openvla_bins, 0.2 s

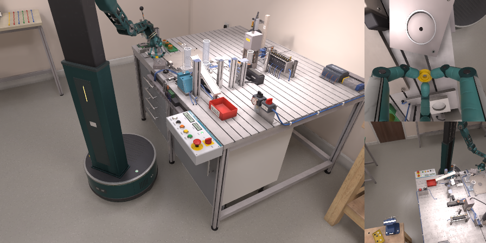R -192 -483 2032, 1 80 60, -94 -19 27, 26, tips 0 -22 136, 18 10 136, -18 10 136. Base. Camera 887, -1 -79 -61

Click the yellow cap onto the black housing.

119 107 114 121 146 137 19 128 128 128 128 128 128 128 128 128 128 128 128
